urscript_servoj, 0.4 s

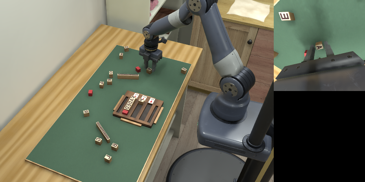R joints 22 42 88 0 49 85, 485 -174 46, 0 0 -100, -96 29 0, 35. Torso joints 528. Base. Camera 151 1019 1079, 23 -68 -70, -94 -33 1
servoj([0.3899, 0.7416, 1.5437, 0.0012, 0.8545, 1.4759])
rq_move(175)
set_torso([0.528])
set_base([0.000, 0.000, 0.0000])

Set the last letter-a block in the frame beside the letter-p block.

servoj([0.3896, 0.7541, 1.5433, 0.0010, 0.8425, 1.4759])
